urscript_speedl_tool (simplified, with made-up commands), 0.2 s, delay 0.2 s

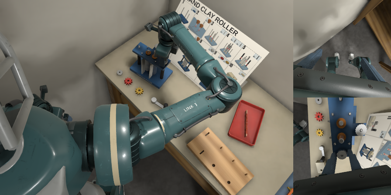R 95 819 582, 1 100 0, 42 0 91, 33. L -349 959 378, 2 99 17, 99 1 -13, 110. Base. Camera 981, 3 89 45, 100 -3 0

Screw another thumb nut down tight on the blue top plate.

right: speedl(in_tool([0.000, 0.000, 0.000, 0.03, 0.00, -1.98]), a=5)
right: rq_move(179)
left: speedl(in_tool([0.000, 0.000, 0.000, 0.00, 0.00, 0.00]), a=5)
left: rq_move(0)
set_base([0.000, 0.000, 0.00])
